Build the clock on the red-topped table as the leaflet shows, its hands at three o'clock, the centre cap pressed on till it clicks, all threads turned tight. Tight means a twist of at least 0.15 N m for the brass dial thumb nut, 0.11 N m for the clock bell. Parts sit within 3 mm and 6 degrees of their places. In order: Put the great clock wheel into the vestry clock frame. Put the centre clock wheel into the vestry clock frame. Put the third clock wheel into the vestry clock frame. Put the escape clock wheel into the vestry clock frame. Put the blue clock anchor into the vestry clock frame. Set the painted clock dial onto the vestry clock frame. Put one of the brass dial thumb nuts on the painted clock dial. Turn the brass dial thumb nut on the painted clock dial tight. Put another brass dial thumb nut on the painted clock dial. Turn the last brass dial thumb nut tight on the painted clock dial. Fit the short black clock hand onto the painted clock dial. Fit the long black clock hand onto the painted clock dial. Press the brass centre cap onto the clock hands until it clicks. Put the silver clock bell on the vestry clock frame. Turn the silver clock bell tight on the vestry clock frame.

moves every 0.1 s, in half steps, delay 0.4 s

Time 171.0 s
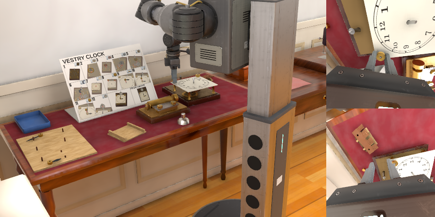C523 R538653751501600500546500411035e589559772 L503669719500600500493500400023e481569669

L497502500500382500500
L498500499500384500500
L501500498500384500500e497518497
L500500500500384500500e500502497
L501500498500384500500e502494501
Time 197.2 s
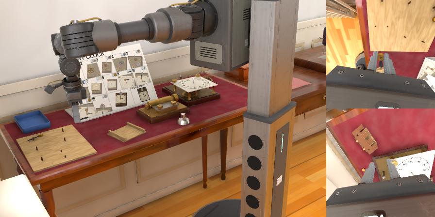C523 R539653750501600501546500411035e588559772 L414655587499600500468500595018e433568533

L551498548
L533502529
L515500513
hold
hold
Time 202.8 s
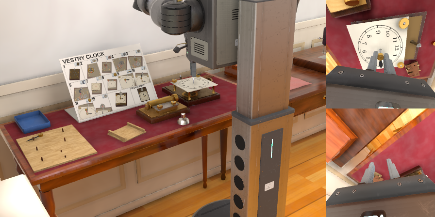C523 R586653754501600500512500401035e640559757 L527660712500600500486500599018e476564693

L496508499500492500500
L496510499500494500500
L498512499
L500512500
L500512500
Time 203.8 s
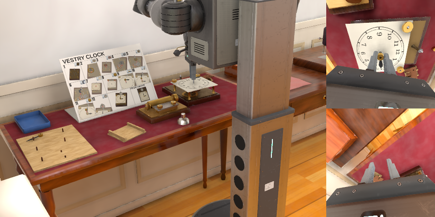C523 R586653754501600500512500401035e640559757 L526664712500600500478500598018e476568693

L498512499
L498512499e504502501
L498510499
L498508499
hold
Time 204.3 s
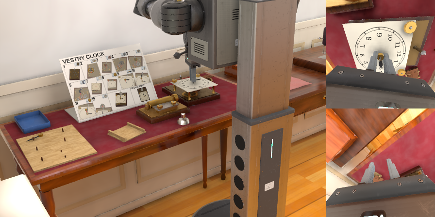C523 R586653754501600500512500401035e640559757 L526667712500600500478500598018e476570693

hold
hold
L498500499500500500511
hold
hold
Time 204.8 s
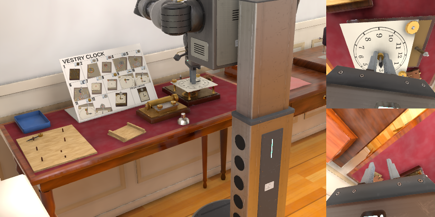C523 R586653754501600500512500401035e640559757 L526669712500600500478500598018e476571693

hold
L500492500
L500480500
L498468499500500500508
L497462497
L485468490500498500500
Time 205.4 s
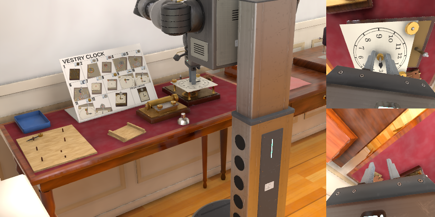C523 R586653754501600500512500401035e640559757 L526669711500600500478500598029e476571693

L464482477500496500500
L438496466500492500500
L417500453500490500500e422496464
L406500444500488500500e411494453
L401500440500488500500e404490444
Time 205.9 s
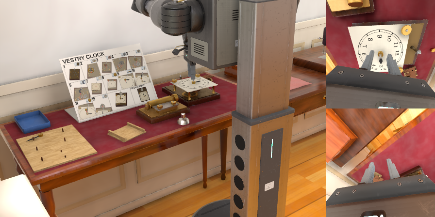C523 R586653754501600500512500401035e640559757 L523661709499600500477500597037e471565691

L403502441500488500500
L400500442500488500500
L402502443498488499500
L402500443500488500500
L402502443499488502500e424492413
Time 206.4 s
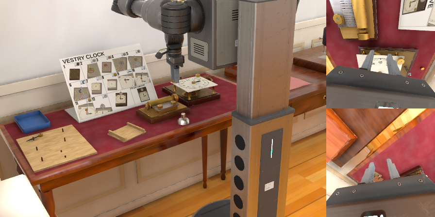C523 R586653754501600500512500401035e640559757 L499661696500600501467499594037e448564679

L401502440499488502500
L400500442500488500500
L402500443500488500500
L400502442500488500500
L400504442500488500500e456500385
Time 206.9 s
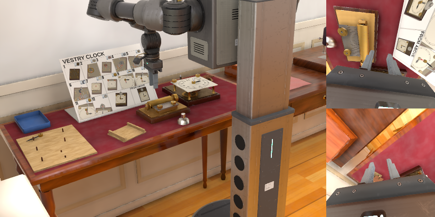C523 R586653754501600500512500401035e640559757 L473662681499600501457499590037e427563656

L402502443500488500500e468498389
L400502442499488502500e474500389
L400502442499488502500e481504392
L403504441500488500500e489502399
L403506441500488500500e494504404
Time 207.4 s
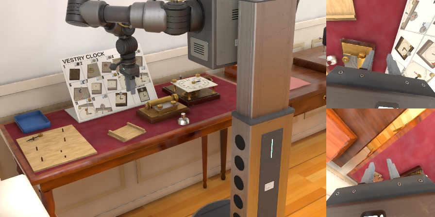C523 R586653754501600500512500401035e640559757 L448662667500600501448499585037e413563626

L402506443499488502500e498518409
L402506443499486502500
L400506442500486500500
L402506443500488500500
L402508443499488502500
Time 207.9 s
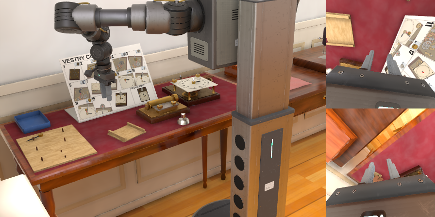C523 R586653754501600500512500401035e640559757 L422663652500600501439500579037e411565600

L400510442499488502500
L400512442499488502500
L402512443499488502500
L401514445499488502500
L403518446500488500500
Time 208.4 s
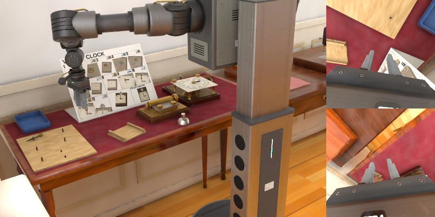C523 R586653754501600500512500401035e640559757 L397665637500600500430500572037e412568585

L405524446499488502500
L414530452501490503500
L433536463499492502500
L455536476
L478532490499498502500
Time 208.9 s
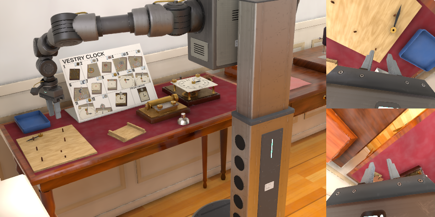C523 R586653754501600500512500401035e640559757 L372670622500600500423500564037e412571586

L495522496
L500512500
hold
hold
hold
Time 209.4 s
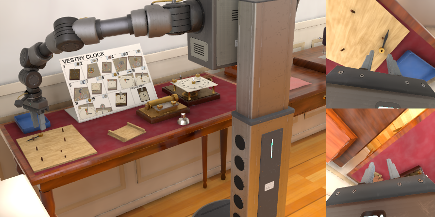C523 R586653754501600500512500401035e640559757 L361677616500600500421500561037e411576594

hold
hold
L502498501
hold
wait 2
L498506499
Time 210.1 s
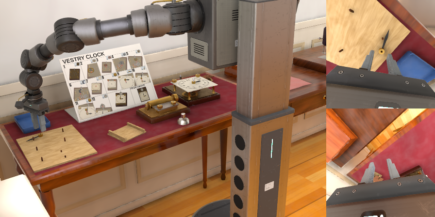C523 R586653754501600500512500401035e640559757 L361678616499600500421499561037e411577594

L498514499
L497526501
L497532501
L498528499
L498518499
L498508499
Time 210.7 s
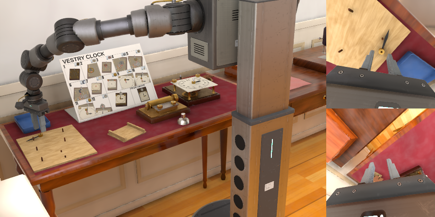C523 R586653754501600500512500401035e640559757 L361680617499600500421500561037e411579596

hold
hold
L500500500500500500463
hold
hold
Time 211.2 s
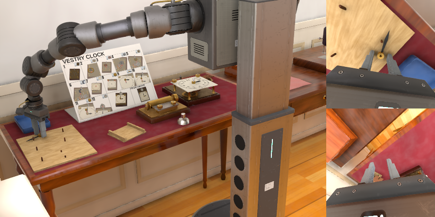C523 R586653754501600500512500401035e640559757 L361685617499600500421500561037e412582598

hold
hold
hold
L500486500
L502472501
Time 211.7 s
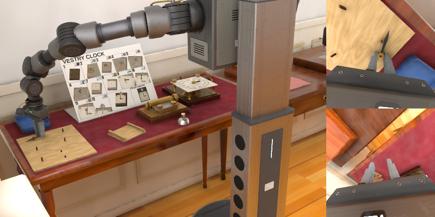C523 R586653754501600500512500401035e640559757 L361685617499600500421500561017e412582598

L507456503
L516444508500504500500
L537440521500512500500
L560446534501520498500
L581454546501526498500
L591462552501530498500e504474467
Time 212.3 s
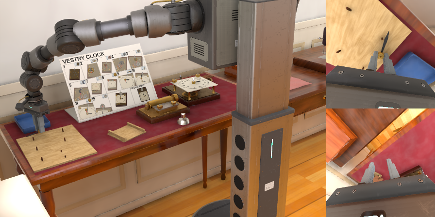C523 R586653754501600500512500401035e640559757 L361679617499600500421499561017e411579595

L596470556500532500500
L598476557498534499500
L600480558499534497500
L600482558501532498500
L600486558501532498500
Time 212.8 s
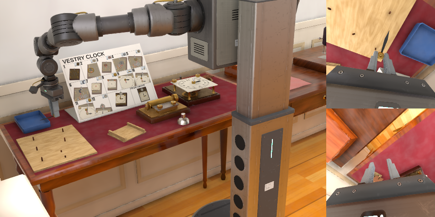C523 R586653754501600500512500401035e640559757 L382666629499600501437499578017e413569583

Re498500499 L600488558501532498500e492488542
L602490558499534497500
L600490558501534498500
L600490558501532498500
L602490558500532500500
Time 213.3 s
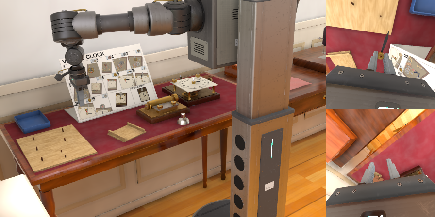C523 R586653754501600500512500401035e640559757 L407662643499600501462499593017e412567588

L600492558498534499500e501490597
L600494558499534497500e507488604
L598494557501532498500e514492604
L600494558500532500500e521494613
L601496556500532500500e528496616
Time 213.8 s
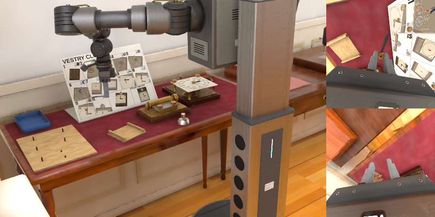C523 R586653754501600500512500401035e640559757 L433659658499600500492499600017e411565608

L600494558500532500500e537494617
L600494558501534498500e548498615
L598496557500534500500e555496613
L600498558500532500500e561500609
L600496558500532500500e572498607
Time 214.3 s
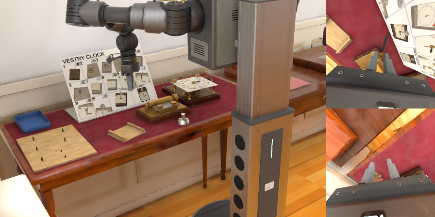C523 R586653754501600500512500401035e640559757 L459658673499600500521500598017e417564638

L601498556500534500500e574502597
L600496558501534498500e581498589
L601500556501532498500
L599496560503532499500e597484578
L599500555500532500500e601476573
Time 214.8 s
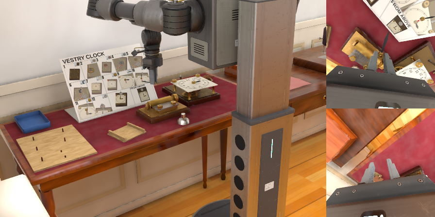C523 R586653754501600500512500401035e640559757 L482657686499600500546500589017e430563661

L600498558500534500500e602480565
L598498557500532500500e597492554
L589500552502530501500
L572498542503524499500
L555500530503518499500
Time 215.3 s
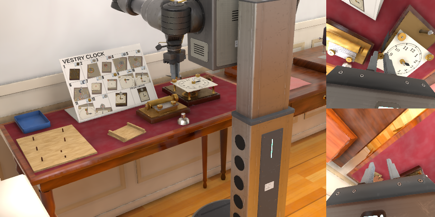C523 R586653754501600500512500401035e640559757 L507657701500600500570500572017e454561682

L528508517501510498500
L509516505500504500500
L500514500
hold
hold
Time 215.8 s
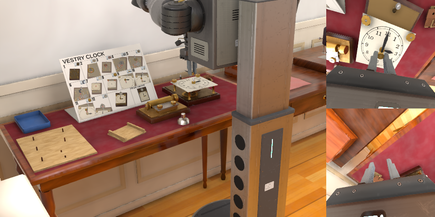C523 R586653754501600500512500401035e640559757 L527657712500600501584500554017e476561693

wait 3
L498500499
L499500497
hold
hold
L500500500
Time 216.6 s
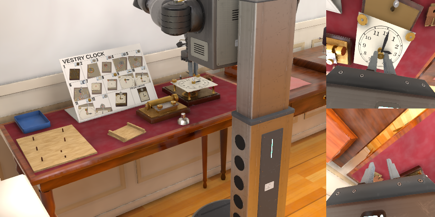C523 R586653754501600500512500401035e640559757 L527659712500600501584500554017e476562693

hold
L500502500
L500506500500502500500
L500508500
L500510500
L500510500
L501510498
L501510498
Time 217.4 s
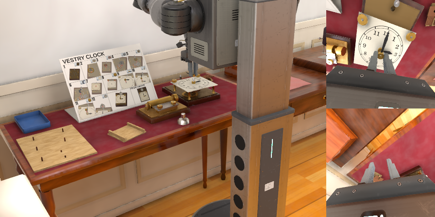C523 R586653754501600500512500401035e640559757 L527660712500600500584500554017e476563693

L500514500
L497514501
L497512501
L497510501
L497510501
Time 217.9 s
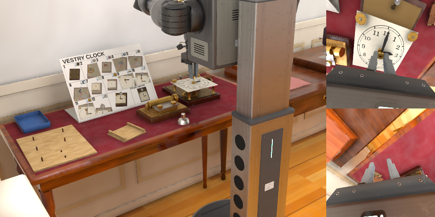C523 R586653754501600500512500401035e640559757 L527663712500600500585500553017e477565693

L497508501
hold
hold
hold
L497500501501500503512
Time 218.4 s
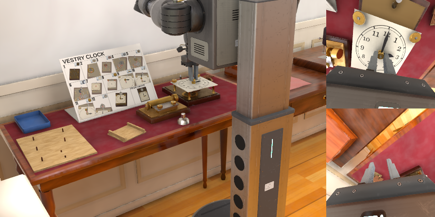C523 R586653754501600500512500401035e640559757 L527666712500600500585500553017e477568693

hold
L500500500500500500500
hold
L501492498
L501480498
L497468501
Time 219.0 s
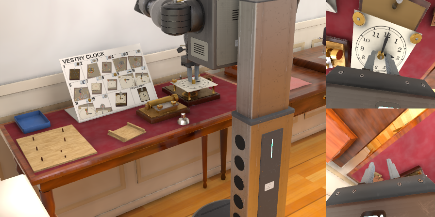C523 R586653754501600500512500401035e640559757 L527666712499600501585500553029e477567694

L493460506
L480458512
L464464521
L445474532
L430482542e462478483
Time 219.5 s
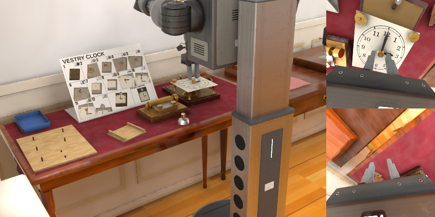C523 R586653754501600500512500401035e640559757 L527662712500600501585500553029e476563693

L420488546e464478482
L417492549
L430494544
L450496530
L472500517
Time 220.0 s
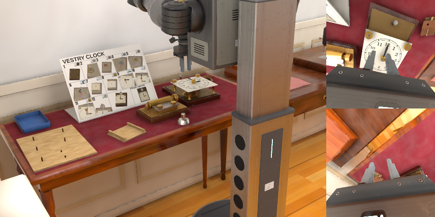C523 R586653754501600500512500401035e640559757 L516655719500600501585500553029e470558690

L489500506
L497500501500500500500
hold
hold
B499500503
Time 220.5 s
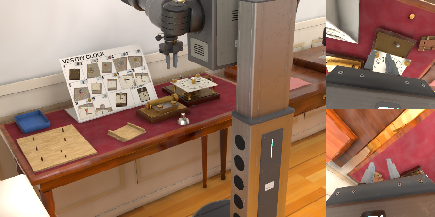C523 R586653754501600500512500401035e640559757 L501653728500600500585500553029e464556687

B497500514
B494500529
R496498499 B491500543
B488499555
R495498496 L497498496 B486499565
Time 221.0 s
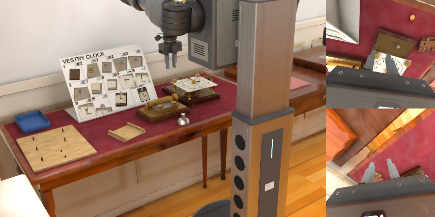C523 R584654754501600500514500401035e638559757 L499653727500600500584500555029e463556685

R497498496 L497498496 B484499569
B484499570
B485499567
B486499563
B488499554
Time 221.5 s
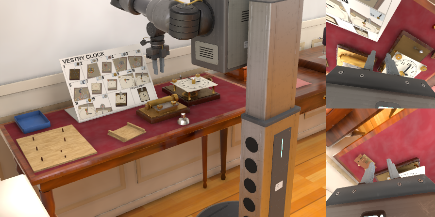C523 R558653748501600500535500406035e610559763 L481653703500600500570500571029e455556655

B491500543
L501500501 B494500528
R503502503 B497500514
R504502504 L503500506
hold
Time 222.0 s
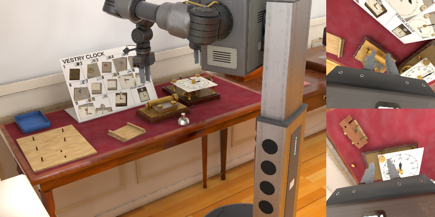C523 R535653737501600501553500415035e585559763 L469653676500600500554500584029e453556626

hold
hold
L500500497
hold
hold
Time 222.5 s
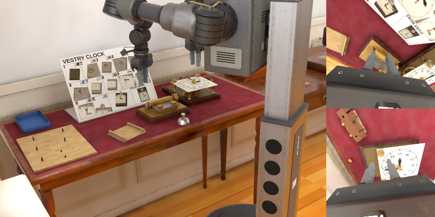C523 R532654735501600501557500417035e579559762 L468653672500600500550500586029e454556619

R492500509
R483500520
R468502536
R454504551
R445510562
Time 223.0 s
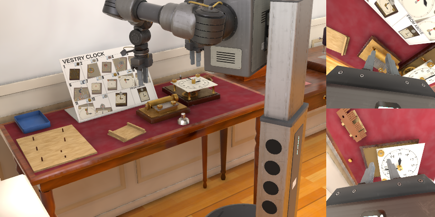C523 R531653735501600501556500417035e579559762 L468653672500600500551500586029e454556619

R442516565
R445524562
R448530556e458516486
R453542555500500503500e456520483
R454552554e456532483
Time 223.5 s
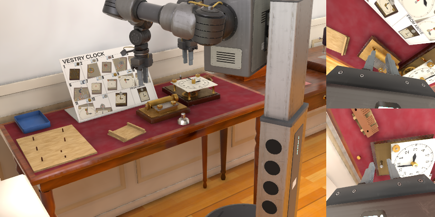C523 R520655748501600500556500417035e573561760 L468653672500600500551500586029e454556619

R460560551
R466562543
R475558533
R485552519
R494542508
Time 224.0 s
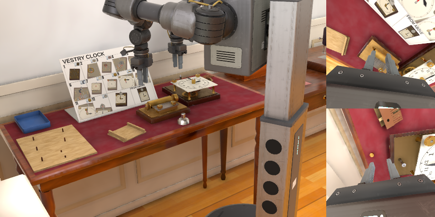C523 R509665761500600499557499418035e564566757 L468653672500600500551500586029e454556619

R500530503
R500518500
hold
hold
hold
